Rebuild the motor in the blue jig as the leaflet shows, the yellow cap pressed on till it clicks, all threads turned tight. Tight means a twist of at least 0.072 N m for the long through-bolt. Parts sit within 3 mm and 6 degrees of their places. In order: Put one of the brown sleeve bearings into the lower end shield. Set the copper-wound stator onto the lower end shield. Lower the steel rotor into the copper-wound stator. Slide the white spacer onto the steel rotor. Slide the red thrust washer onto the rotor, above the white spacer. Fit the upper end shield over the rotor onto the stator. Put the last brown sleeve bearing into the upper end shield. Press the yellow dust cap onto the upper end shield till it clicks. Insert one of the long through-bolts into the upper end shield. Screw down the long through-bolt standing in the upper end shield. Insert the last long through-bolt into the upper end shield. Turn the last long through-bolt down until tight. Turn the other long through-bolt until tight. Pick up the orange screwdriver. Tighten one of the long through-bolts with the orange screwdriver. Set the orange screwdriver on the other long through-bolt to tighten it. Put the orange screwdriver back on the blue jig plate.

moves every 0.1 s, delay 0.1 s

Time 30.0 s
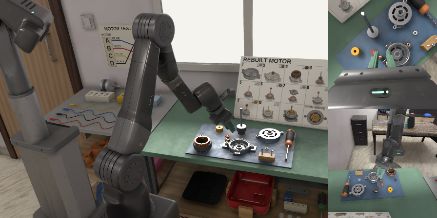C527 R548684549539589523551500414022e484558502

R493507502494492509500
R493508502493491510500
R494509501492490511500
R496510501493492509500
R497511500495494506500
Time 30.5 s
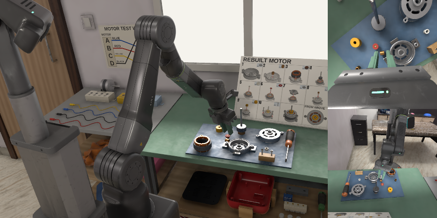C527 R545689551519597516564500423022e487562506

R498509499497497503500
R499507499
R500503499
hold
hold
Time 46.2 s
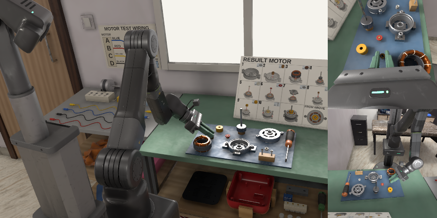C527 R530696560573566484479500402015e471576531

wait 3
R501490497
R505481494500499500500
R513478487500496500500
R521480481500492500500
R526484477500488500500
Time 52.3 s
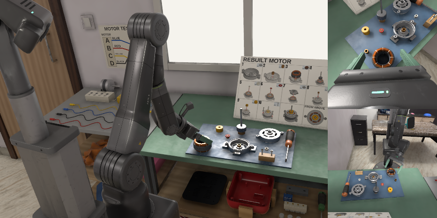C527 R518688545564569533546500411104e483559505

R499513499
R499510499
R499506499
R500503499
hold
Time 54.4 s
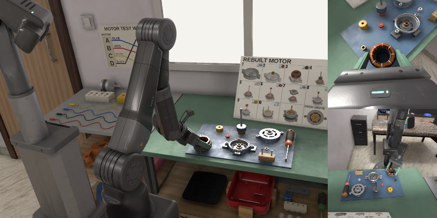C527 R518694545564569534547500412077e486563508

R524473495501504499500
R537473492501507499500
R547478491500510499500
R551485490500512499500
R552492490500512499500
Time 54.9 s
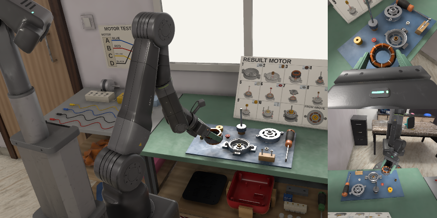C527 R533683542567569528538500408077e485556497

R549498490501511499500
R536506492501508499500
R522512495
R509511498
R502507499
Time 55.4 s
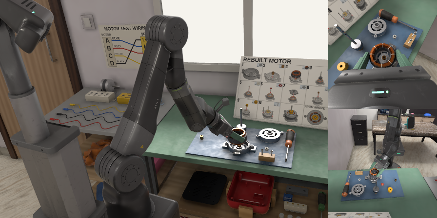C527 R555686537570569517523500403077e497562497

R498503499
R498500499
hold
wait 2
R499499499
R499500499
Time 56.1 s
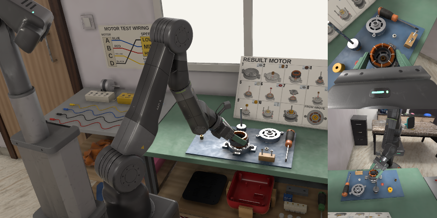C527 R555688537570569517523500403077e498563497

R499502499
R499503499
R499503499
R498502499
R498502499
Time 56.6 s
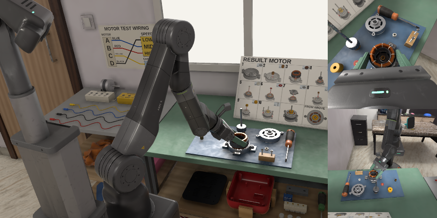C527 R556690537571569517523500403077e500564498

R499503500
R499502500
hold
R499498499
hold
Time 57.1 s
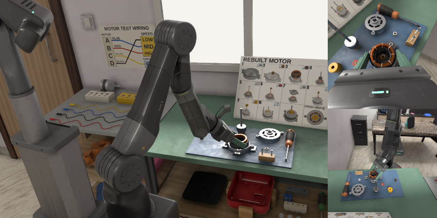C527 R555691537571569517524500403077e500565499

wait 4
R499499500500501500513
hold
R499499500500500500500
R499499499
R499499499
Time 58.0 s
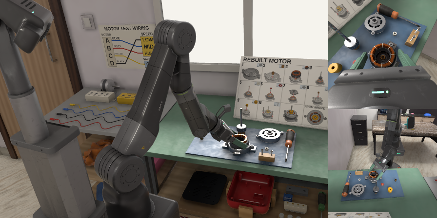C527 R555691537571569516523500403090e500565499

hold
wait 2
R499487501
R499474504500500500460
R497465515500498499460
R497463528501496497460
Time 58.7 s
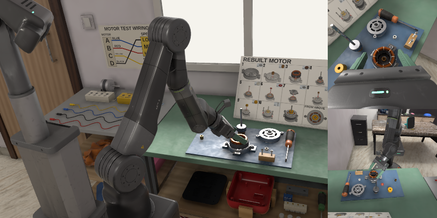C527 R555682540571569517524500403089e493560496

R496470542501494496500
R496479549502493495469
R499490545502494496500
R504496535501496497500
R506500520
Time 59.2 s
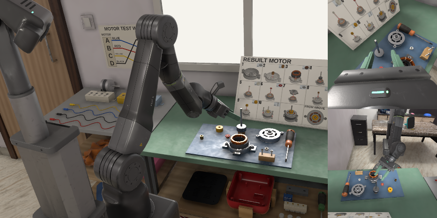C527 R556673562573563525533500406036e487560503

R505502508
R503500501
hold
hold
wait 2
R505502501
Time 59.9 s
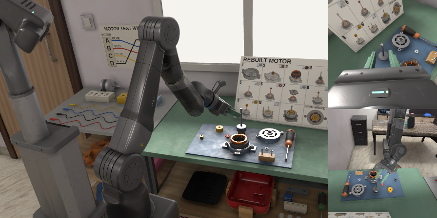C527 R557673564573563526534500406036e488562504

R510505503
R512506504
R511505504
R508503503
R505502502
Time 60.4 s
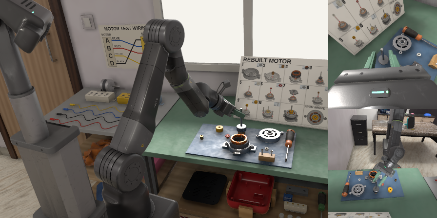C527 R563677566573563526534500406036e493565506

hold
hold
R499499499500500500464
hold
hold
hold
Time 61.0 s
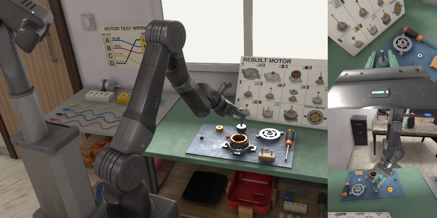C527 R563677566573563526534500406011e493565507

hold
hold
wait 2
R499487499
R499476499
R498469495
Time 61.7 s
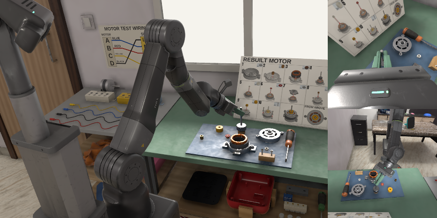C527 R563672566573563526534500406007e491563505

R496471488501501499500
R492476473501503499500
R489482458500505500500
R487487449500507500500
R486491449500507500500
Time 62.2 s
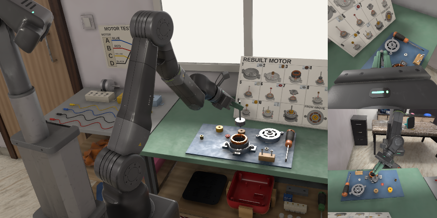C527 R559661550575563521528500404007e482553492

R488498459500505500500
R492506470
R496515484
R498519494
R499516499
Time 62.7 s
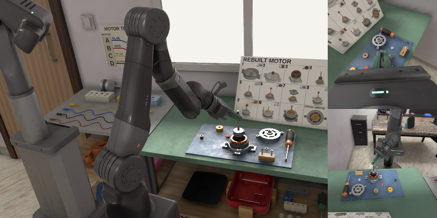C527 R555666537575563518523500403007e483552487

R499510500
hold
hold
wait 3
R499500499
R499502499500501499500
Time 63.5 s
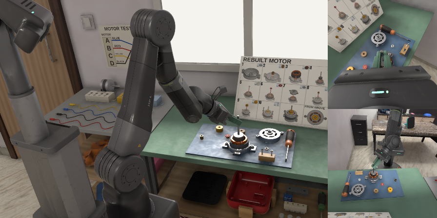C527 R555669537575563518523500403007e486553489

R499503499
R499504500
R499504500
R499504499
R499504499
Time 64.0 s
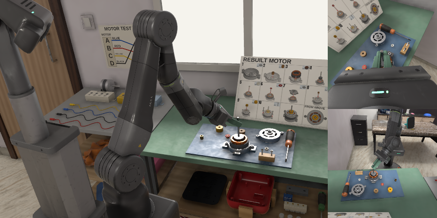C527 R555671537576563517523500403007e487555491

R499504499
R499504500
R499504499
R499504499
R499504499
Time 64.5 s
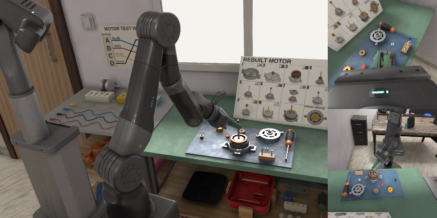C527 R555674537576563517522500403007e490556492

R499503500
hold
hold
R499500499500500500521
R499499499
hold
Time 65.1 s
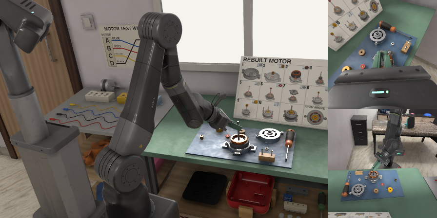C527 R555675537576563517523500403007e490557493

hold
hold
R500499500
hold
hold
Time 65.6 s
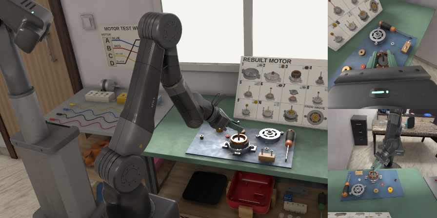C527 R555675537576563517523500403028e490557493

hold
R501489500502500499500
R505480501503500498500
R510480503501500498500
R515487505499499500500
R517495505496498502500
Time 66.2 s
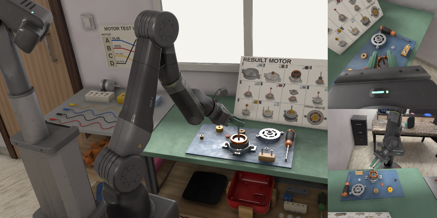C527 R558669538577561519523501403028e488554490

R516500504494496505500
R516504504493494508500
R518506503493491510500
R520507499495488511500
R520506495497487510500
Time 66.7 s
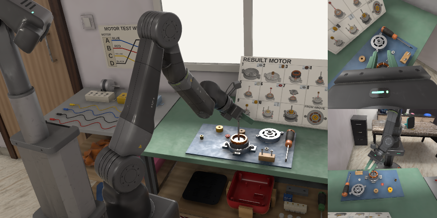C527 R568671540566573520534494406028e492556489

R516504493499487507500
R512503492501489505500
R510503490502490504500
R508503491502491503500e508503496
R506504492503491501500e503503504
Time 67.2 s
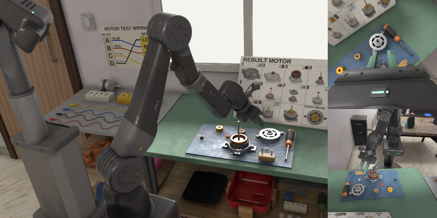C527 R576673536552579531552499414028e498557485

R504506494504492499500e503504507
R505507494503493499500
R505508494503492499500
R504513493504490496500
R504518494506488493500
